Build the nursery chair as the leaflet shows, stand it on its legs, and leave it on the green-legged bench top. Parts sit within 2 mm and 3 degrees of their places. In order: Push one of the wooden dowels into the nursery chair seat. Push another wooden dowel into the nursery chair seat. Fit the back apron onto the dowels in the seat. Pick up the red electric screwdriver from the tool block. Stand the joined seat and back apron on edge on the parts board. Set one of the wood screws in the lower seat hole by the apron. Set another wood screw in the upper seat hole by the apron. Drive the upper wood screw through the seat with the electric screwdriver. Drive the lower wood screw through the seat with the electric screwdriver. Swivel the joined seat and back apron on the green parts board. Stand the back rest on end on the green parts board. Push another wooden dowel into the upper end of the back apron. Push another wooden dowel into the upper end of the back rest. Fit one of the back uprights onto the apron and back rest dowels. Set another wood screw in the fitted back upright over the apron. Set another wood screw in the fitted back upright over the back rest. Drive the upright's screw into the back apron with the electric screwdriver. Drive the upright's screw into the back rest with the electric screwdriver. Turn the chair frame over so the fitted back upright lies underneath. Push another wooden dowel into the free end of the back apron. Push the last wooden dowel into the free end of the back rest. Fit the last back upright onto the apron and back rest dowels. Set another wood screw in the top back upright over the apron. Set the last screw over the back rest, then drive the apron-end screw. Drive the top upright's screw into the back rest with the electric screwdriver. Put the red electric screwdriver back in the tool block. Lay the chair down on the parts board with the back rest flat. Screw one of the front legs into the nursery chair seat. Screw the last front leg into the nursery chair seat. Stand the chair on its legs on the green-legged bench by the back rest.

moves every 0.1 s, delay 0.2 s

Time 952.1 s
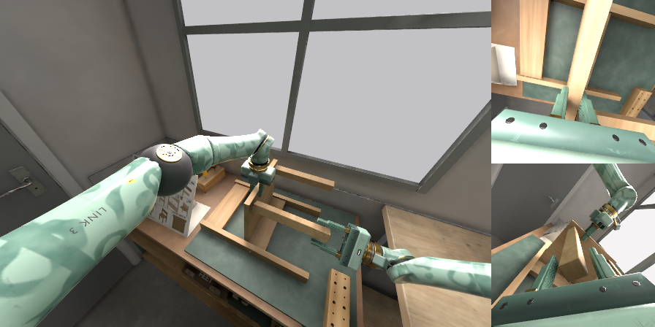C536 R552619321411500545525418551060e628562260 L509617361500600500589500455020e464545307 E503536

R500499499542500478500
R500500499552500473500
R500500499552500473500
R500500499552500473500
R500499499552500472500e501505493
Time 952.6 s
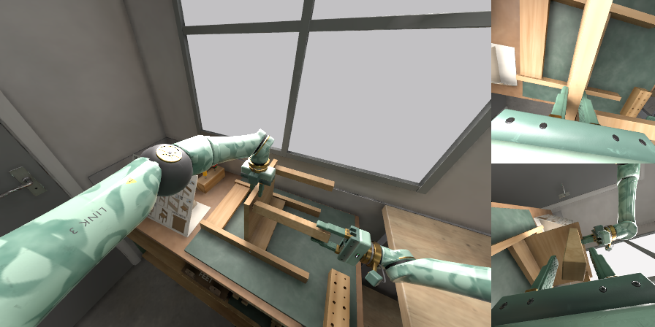C536 R552619321411500545498400496060e629565257 L509617361500600500589500455020e464545307 E503536

R500499499553501472500
R500500499553500473500
R500500499552500473500
R500500500552500473500
R500499499552501472500
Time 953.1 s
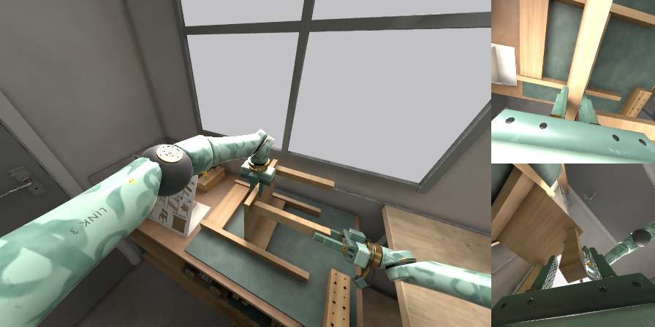C536 R552619321410500544460456420060e629568253 L509617361500600500589500455020e464545307 E503536

R500499499553501472500e500505494
R500500499553500473500
R499500499552500473500
R499500499552500473500
R500499499552500473500
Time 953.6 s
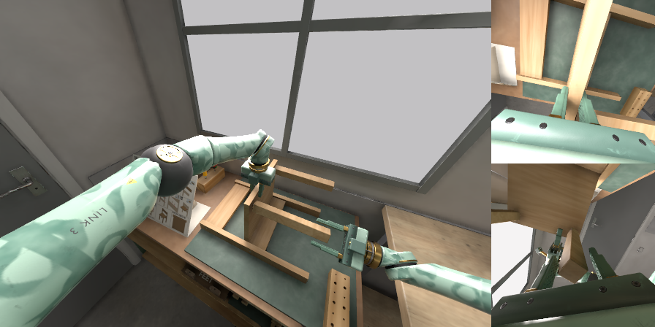C536 R552619321410500544464558427060e629572249 L509617361500600500589500455020e464545307 E503536

R500499500552500473500
R500500499552501473500
R500500499553501473500e499507493
R500500499553500473500
R499499499552500473500
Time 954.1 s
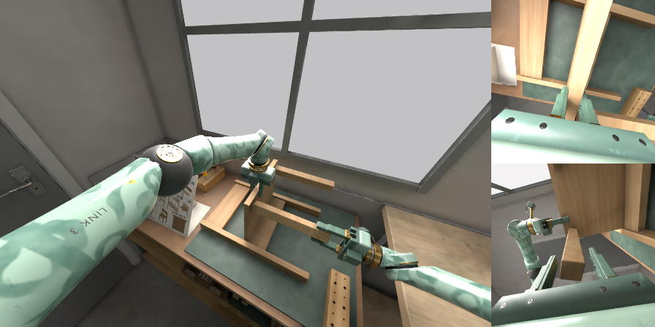C536 R552619321411500545505599510060e628577244 L509617361500600500589500455020e464545307 E503536

R500499499549500475460
R500499499531500484460
R500500500512500493460
R500500500502500499490
R500500499497500502490
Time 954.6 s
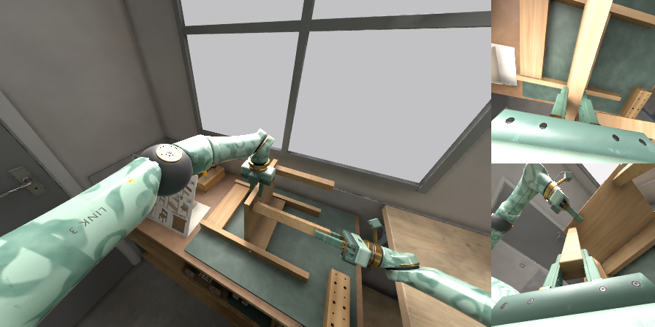C536 R552619321411500545537558573032e627580241 L509617361500600500589500455020e464545307 E503536

R499499499478500511490
R500499500459500521500
R500500500450500526500
R500500500448500527500
R500500500447500527500e503489509
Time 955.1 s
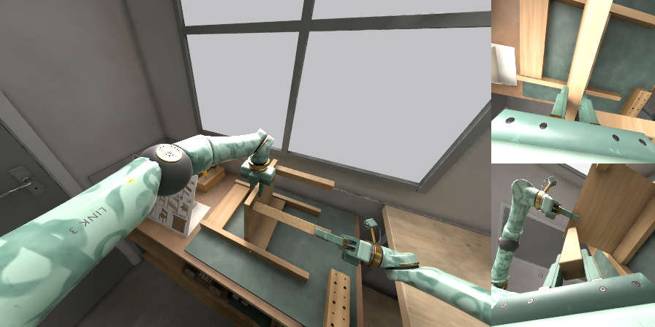C536 R552619321410500544522586545032e628579242 L509617361500600500589500455020e464545307 E503536

R500500500447500527500
R500500500447500526500
R500500500447500526500
R500501500447500526500
R500501500447500526500
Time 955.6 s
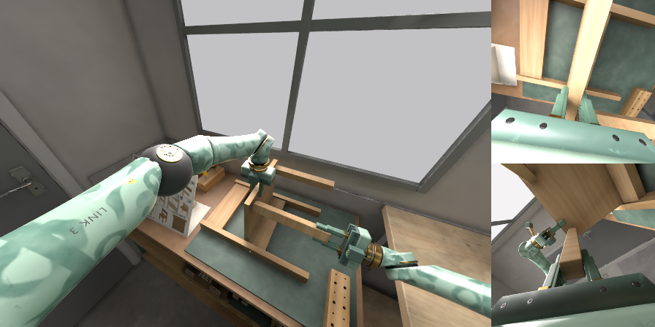C536 R552619321410500544477586454032e629574247 L509617361500600500589500455020e464545307 E503536

R500501500447500526500e501490510
R500502500447500526500
R500502500447500526500
R500502499447500526500
R500501499447499526500
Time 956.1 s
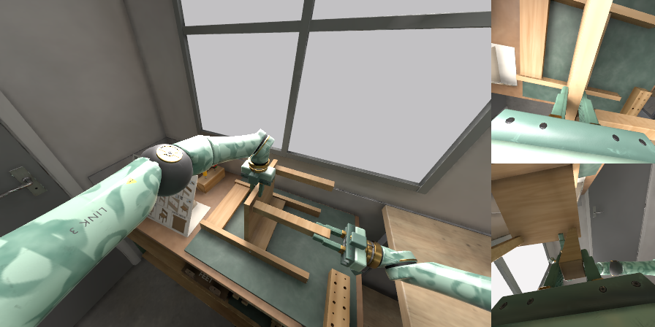C536 R552619321410499545456496411032e629570251 L509617361500600500589500455020e464545307 E503536

R499501499447499527500
R499501499447499527500e499491510
R499501499448499527500
R499501499448499527500
R499500498448499527500
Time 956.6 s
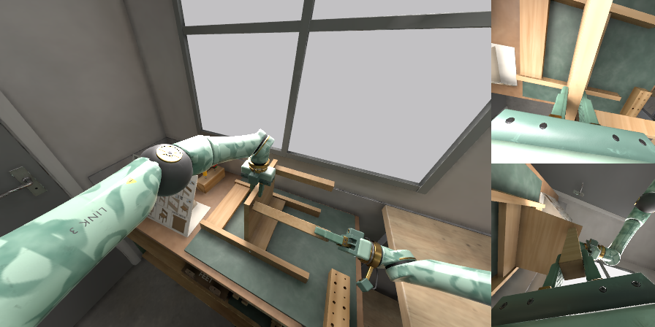C536 R552619322411500545480410461032e629567255 L509617361500600500589500455020e464545307 E503536

R499500498447499527500
R499500499451500526528e498492510
R499500499469500517500
R499499499488500506500
R500499499
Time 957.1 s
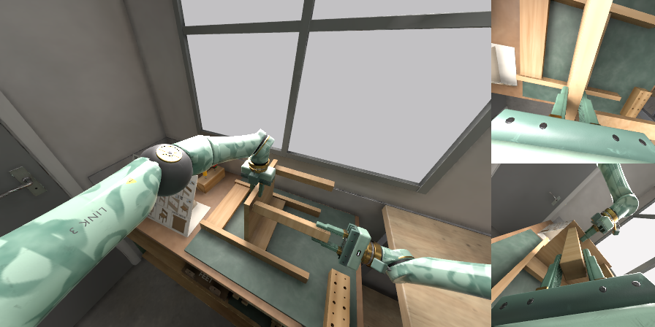C536 R552619321411500545524415548053e629563259 L509617361500600500589500455020e464545307 E503536

hold
hold
hold
R500500499521500489500
R500500499542500478500
R500500499552500473500
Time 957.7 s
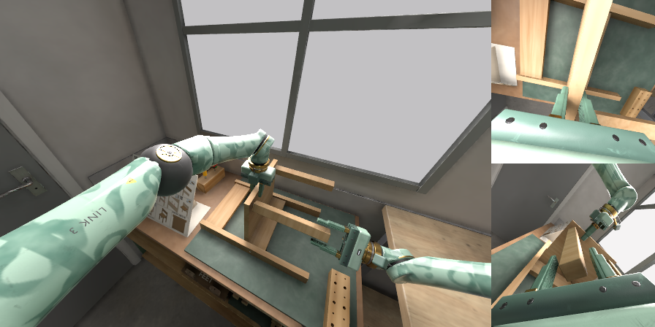C536 R552619321411501545524416549060e628562260 L509617361500600500589500455020e464545307 E503536

R500499499552500473500
R500499499553500472500
R500499499553500472500
R500500500552500473500e500506495
R500500500552500473500
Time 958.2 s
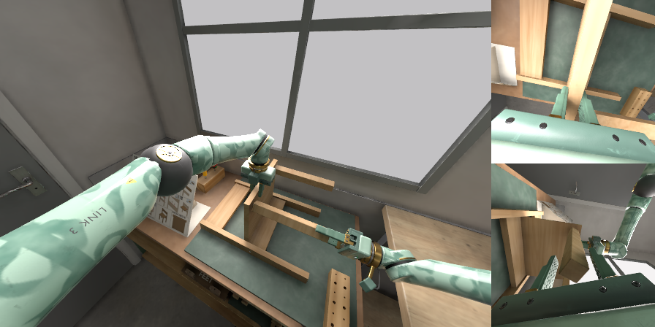C536 R552619321411500545479411459060e629566255 L509617361500600500589500455020e464545307 E503536

R499499499552500473500
R500500499552501473500
R500500499552501473500
R500500499552500472500
R500499499553500472500
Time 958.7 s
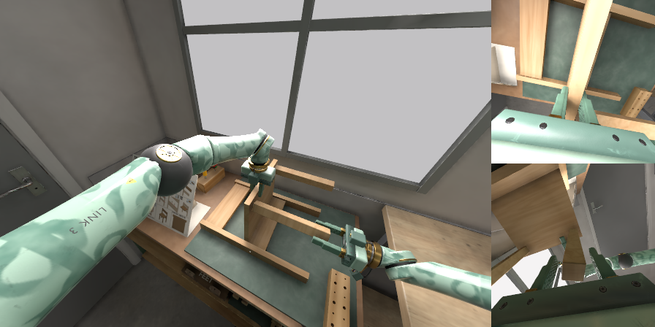C536 R552619321411500545455497411060e629570251 L509617361500600500589500455020e464545307 E503536

R500499499553500473500e499506495
R500500499552500473500
R500500499552500473500
R500500499553500473500
R500499499553501473500
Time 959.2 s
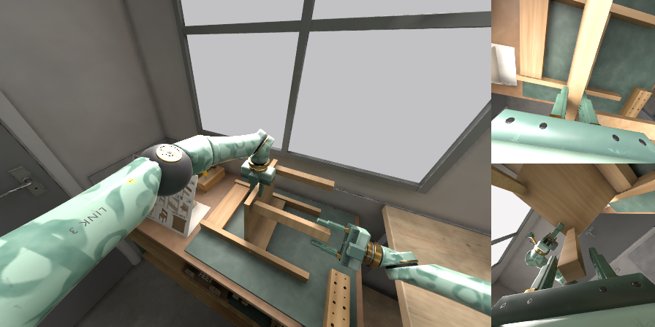C536 R552619321410501544478586454060e629573247 L509617361500600500589500455020e464545307 E503536

R499499499552501473500
R499500499552500473500
R500500500552500473500e497508494
R500500500549500475460
R500499499532500484460
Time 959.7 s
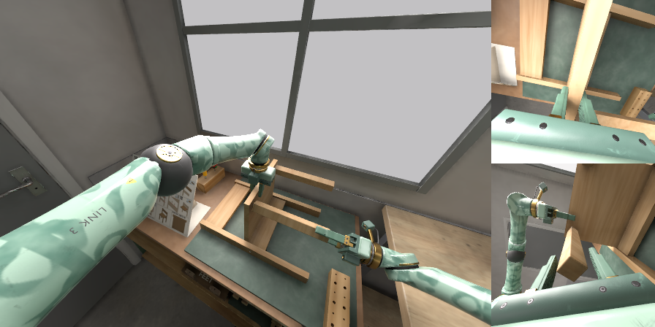C536 R552619321411500545523586546060e628578243 L509617361500600500589500455020e464545307 E503536

R500500499512500494460
R500499500502500499490
R500499500496500502490
R500499499478500511490
R500499500460500521500
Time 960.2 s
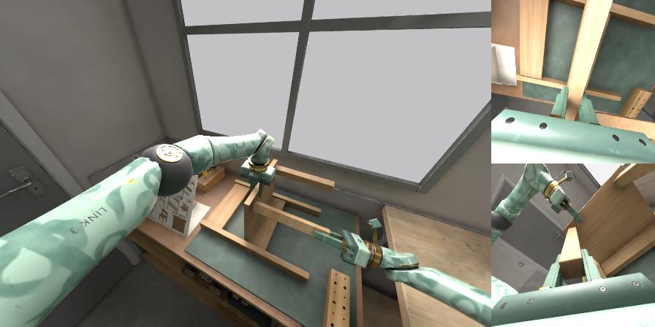C536 R552619321411500545537557573032e627581241 L509617361500600500589500455020e464545307 E503536

R500499500450500526500
R501499500448500527500
R501500500447500527500e503489510
R501500500447500527500
R501500501447500527500
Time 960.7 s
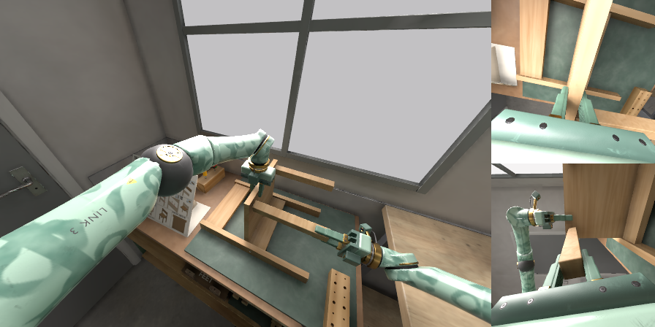C536 R552619321410500544504599509032e628578244 L509617361500600500589500455020e464545307 E503536

R501501501447500527500
R501501500447500527500
R501501500447500526500
R501502500447500526500e501490510
R500502500447500527500
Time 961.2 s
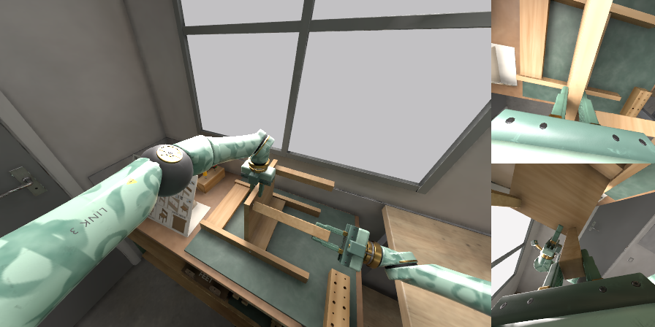C536 R552619321410499544463556426032e629573248 L509617361500600500589500455020e464545307 E503536

R500502500447500526500
R500502499447500526500
R500502499447500527500
R500502499447500527500
R500502499448499527500e499492510
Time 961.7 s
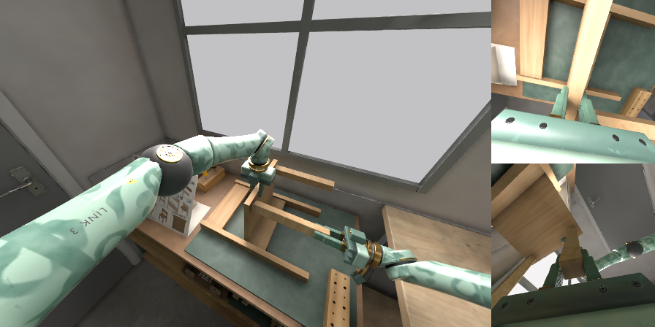C536 R552619322411500545460455420032e630569252 L509617361500600500589500455020e464545307 E503536

R500502498448500527500
R499501498447500527500
R499501498447500527500
R499501498447500528500
R499500498451500526528e497492512
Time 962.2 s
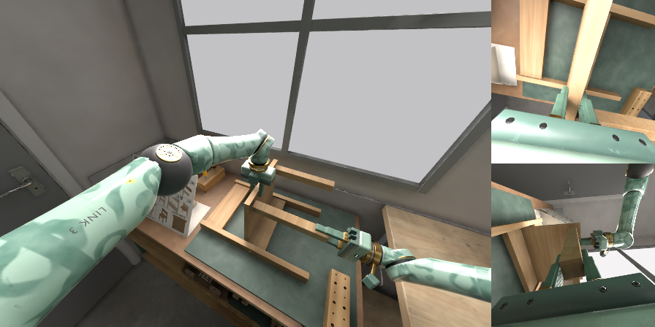C536 R552619322411500545498400497032e629565256 L509617361500600500589500455020e464545307 E503536

R500500498469500517500
hold
R500500499498500501500
hold
hold
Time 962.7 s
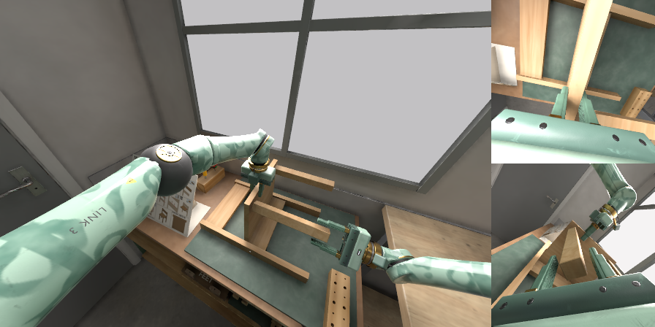C536 R552619321411500545526418551060e628562260 L509617361500600500589500455020e464545307 E503536

hold
R500499499521500489500
R500499499542500478500
R500500499552500473500
R500500499553500472500
R500500499553501472500
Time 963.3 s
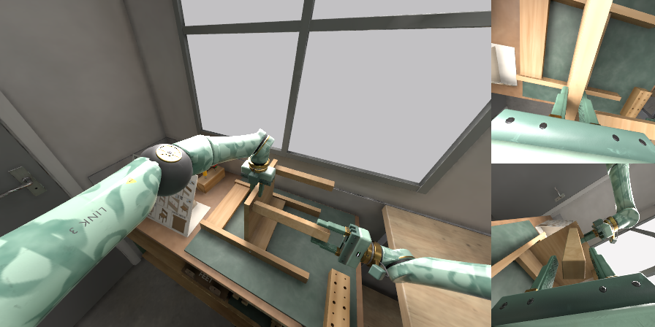C536 R552619321410500545508402516060e629563259 L509617361500600500589500455020e464545307 E503536

R500499499552501473500
R500499499552500473500
R500499500553500472500
R500500499552500472500e500505494
R500500499552500472500
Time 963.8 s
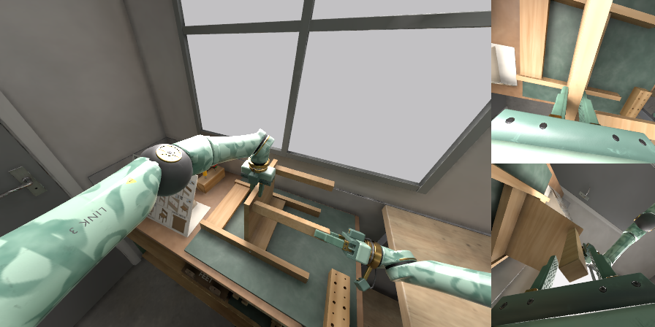C536 R552619321410500545465438430060e629568253 L509617361500600500589500455020e464545307 E503536

R500500499552500473500
R500500499552500473500
R499500499553500473500
R499499499553500473500
R500500499553501473500e500506494
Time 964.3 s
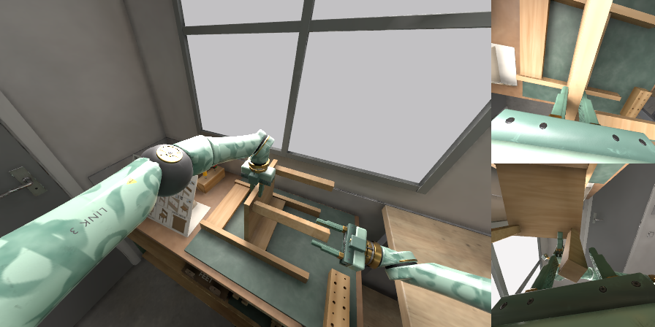C536 R552619321410501544459538417060e629571250 L509617361500600500589500455020e464545307 E503536

R500500499552501473500
R500499500552500473500
R500499499552500473500
R500500499553500473500
R499500499553500473500
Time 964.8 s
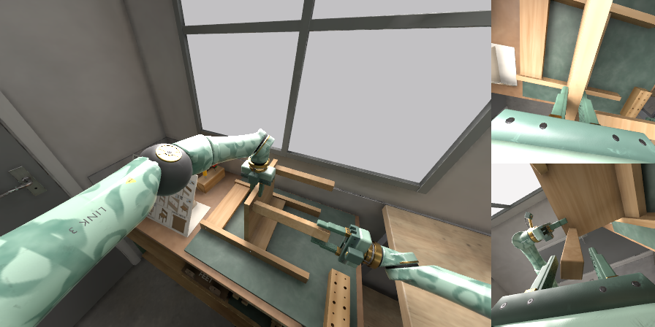C536 R552619321410500545496599490060e629575246 L509617361500600500589500455020e464545307 E503536

R499499500553500473500
R500499499549500475460
R500500499531500484460
R500500499512501494460
R500500500502501499468
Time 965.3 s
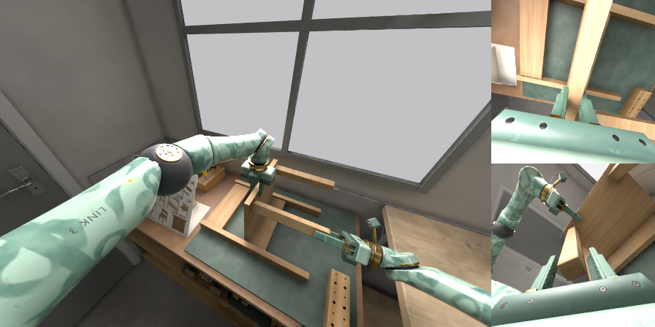C536 R552619321410500544535561571045e627580241 L509617361500600500589500455020e464545307 E503536

R500499500496500502500
R500499500479500511500
R500499500459500521500e503490508
R500499500449500526500
R500500500448500527500
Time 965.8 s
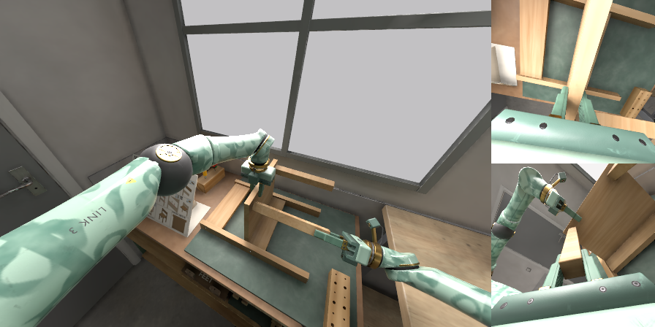C536 R552619321410500544530574560032e627580241 L509617361500600500589500455020e464545307 E503536

R500500500448501527500
R501500501447500526500
R501501501447500526500e502490510
R500501500447501526500
R500501500447500526500
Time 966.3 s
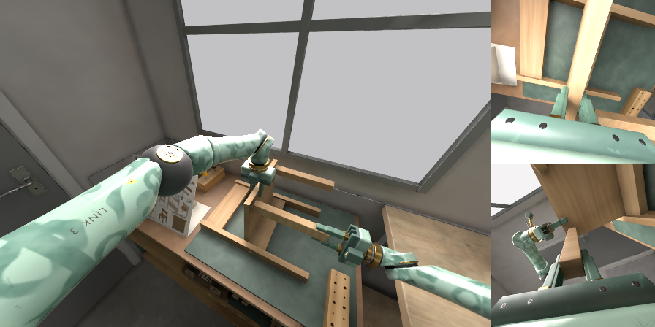C536 R552619321410500544486595471032e629575246 L509617361500600500589500455020e464545307 E503536

R501502500448500526500
R500502500447500526500
R500502500447500527500
R500502500447500527500e500492510
R500502500447500526500
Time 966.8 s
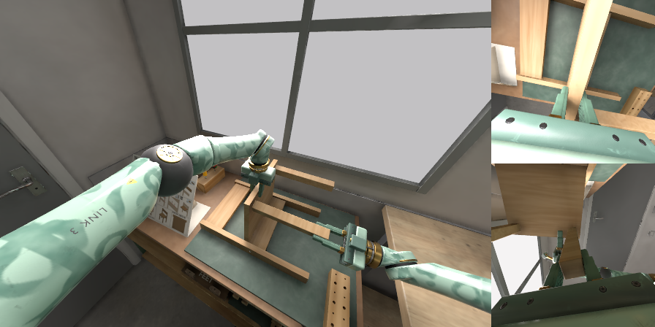C536 R552619321410499545456517412032e629571249 L509617361500600500589500455020e464545307 E503536

R500502499447499527500
R500502499447500527500
R499502498447499527500
R499502498447499527500e499492510
R499501498448499527500
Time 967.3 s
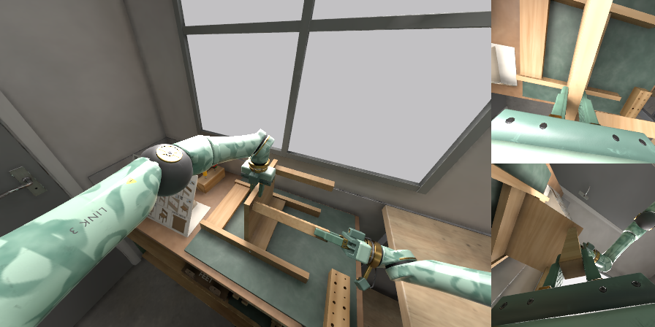C536 R552619322411500545472422444032e629567254 L509617361500600500589500455020e464545307 E503536

R499501498448499527500
R499501498447499528500
R499500498451500526528e497492511
R499500498469500517500
R499499499488500507500
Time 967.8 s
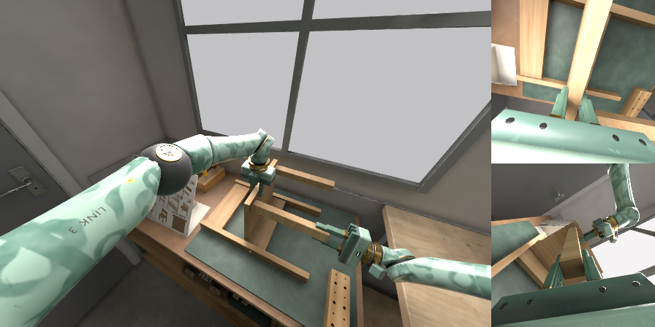C536 R552619322411500545517408535032e629563258 L509617361500600500589500455020e464545307 E503536

hold
hold
hold
R500500499521500488500
R500500499542500477500
R500500499552500473500
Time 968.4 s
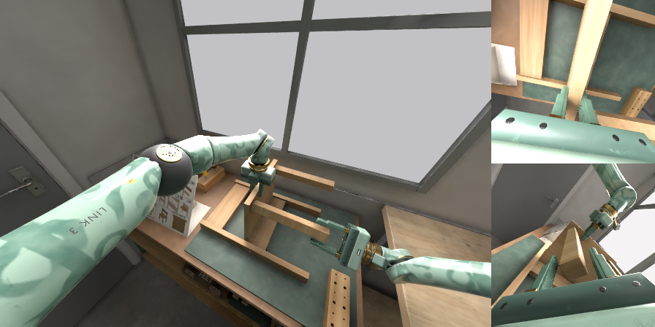C536 R552619321411500545526418551060e628562260 L509617361500600500589500455020e464545307 E503536

R500499499553500473500
R500499499552500472500
R500500499552500472500
R500500499553500473500
R500500499553500473500
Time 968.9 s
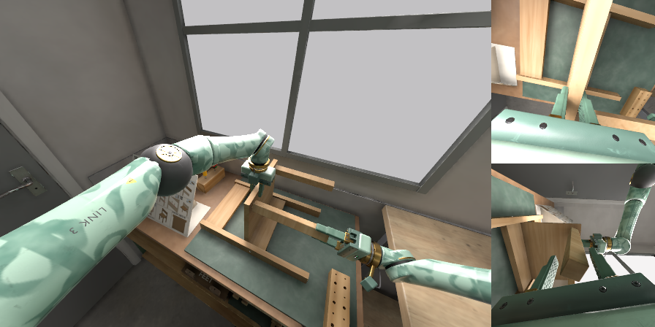C536 R552619321411500545484406469060e629566255 L509617361500600500589500455020e464545307 E503536

R500499499552501473500e501504493
R500499499552501472500
R500500500552500472500
R500500499553500472500
R500500499553500473500
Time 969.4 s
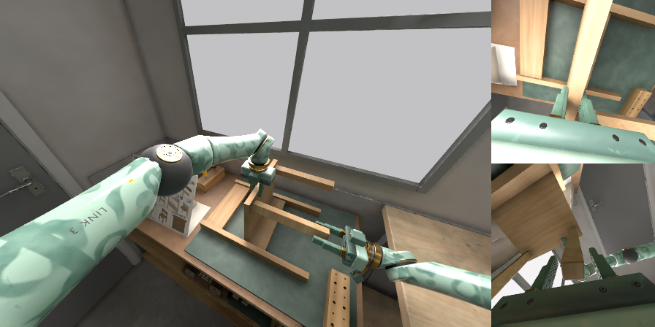C536 R552619321411500545455486412060e630569251 L509617361500600500589500455020e464545307 E503536

R500500499552500473500
R500499500552500473500
R499499499552500473500
R499500499552500473500e499506494
R500500499552500473500
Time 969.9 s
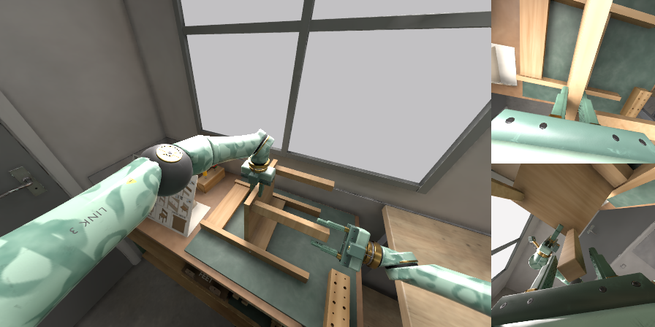C536 R552619321410500545474581447060e629574247 L509617361500600500589500455020e464545307 E503536

R500499499553500473500
R500500499553500473500
R500500499552500473500
R500500499549500475460
R499499499531500484460
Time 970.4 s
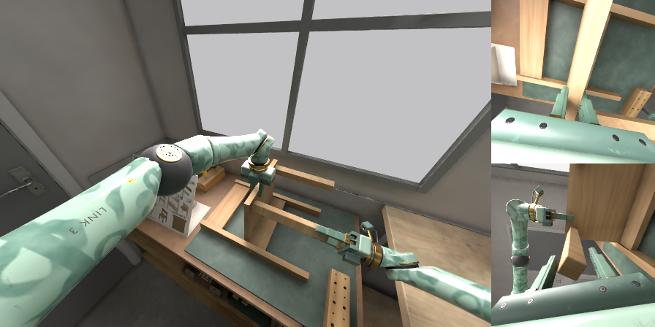C536 R552619321410500544519591538060e628578243 L509617361500600500589500455020e464545307 E503536

R500499500512500494460
R500499501502500499490
R500499500497500502490
R500499500479501511490e502494505
R500498500459501522500
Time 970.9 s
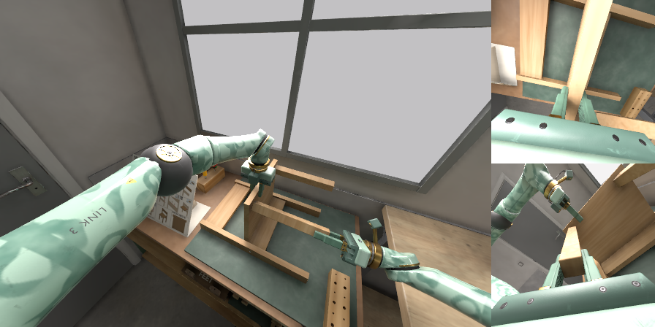C536 R552619321410501544537557574032e627581241 L509617361500600500589500455020e464545307 E503536

R500499501449500527500
R500499501447501527500
R501499501447501527500
R501500502447501527500
R501501502447501527500e502490510
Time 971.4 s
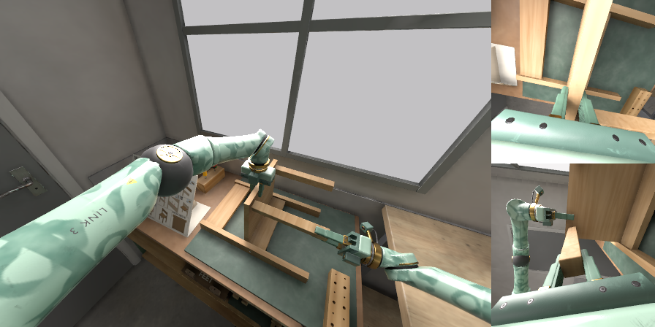C536 R552619321410500544510598519032e628577244 L509617362500600500589500455020e464546308 E503536

R501502502446501527500
R501502502446500527500
R501502501446500527500
R500503501446500527500
R500503500446500527500
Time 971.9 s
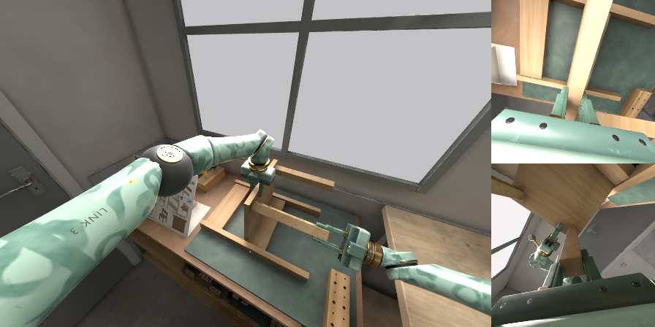C536 R552618321410499544466566433032e629573248 L509617362500600501589500455020e464546308 E503536

R500503500446500527500
R500503500446500527500e500491510
R499503499446500527500
R499503499447499527500
R499503498446499528500
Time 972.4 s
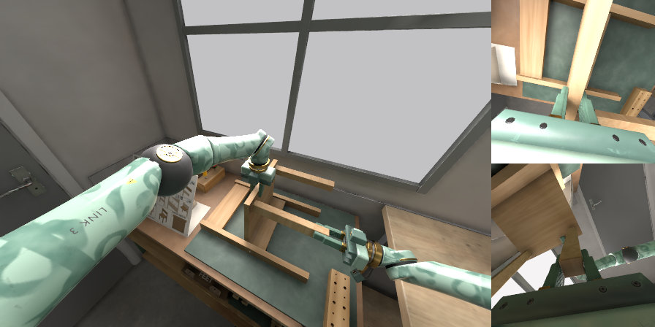C536 R552618322411499545458465416032e630569252 L509617361500600501589500455020e464545307 E503536

R498503498446499528500
R498502498447499528500
R498502497447499528500e498492511
R498501497447499528500
R498500497450499526528
